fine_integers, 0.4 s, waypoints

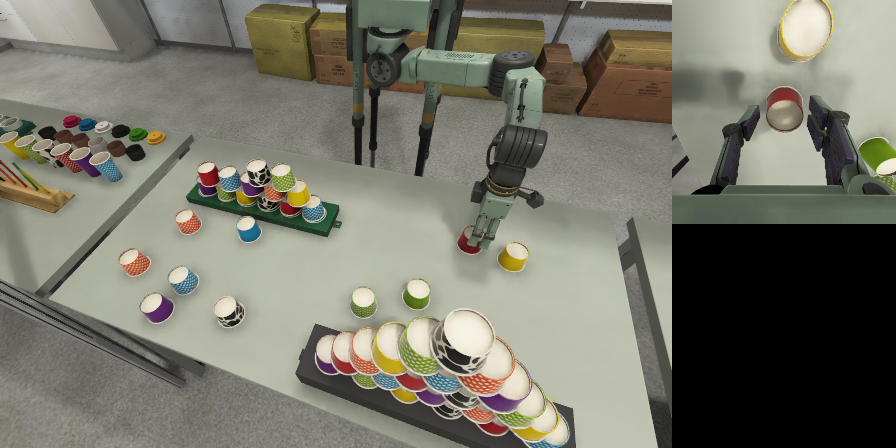R 696 348 885, 0 0 -100, 100 0 0, 62. Base. Camera 1234 217 1517, -57 -26 -78, -33 94 -7
69616,34800,88519,-22230,-22171,-67,6190,0,0,0

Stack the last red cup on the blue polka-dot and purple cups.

69619,34863,86095,-22231,-22168,-65,6193,-2,4,1
